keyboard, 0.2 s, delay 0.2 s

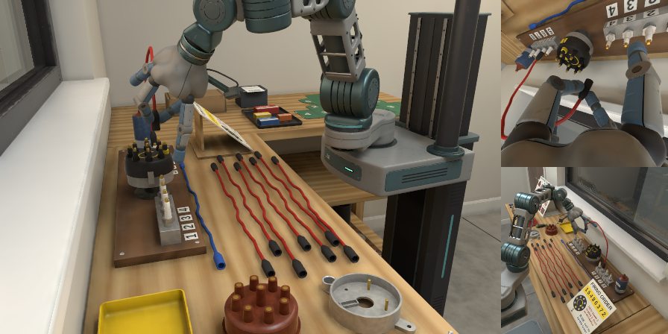R -187 203 813, -54 77 35, -69 -16 -71, 8, tips 0 -14 157, 100 0 155, 0 13 156, -98 0 156. Base. Camera 1283, -1 36 93, 100 2 0

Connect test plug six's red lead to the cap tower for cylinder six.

> a21 f9 w19 x8
